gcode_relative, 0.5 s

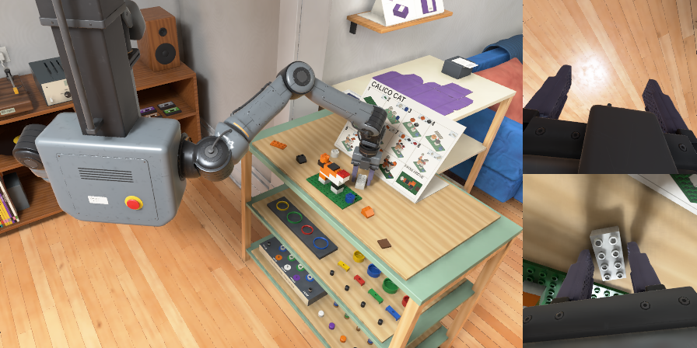R 334 -726 814, 1 1 -100, -27 -96 -1, 45. L 534 176 602, 0 0 -100, 0 -100 0, 94. Base. Camera -851 -429 1755, 78 5 -62, 8 -100 2

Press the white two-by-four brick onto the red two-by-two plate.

T1 G91 G1 X-0.3 Y0.1 Z-3.0 A-0.4 B0.1 C0.0 S18.6
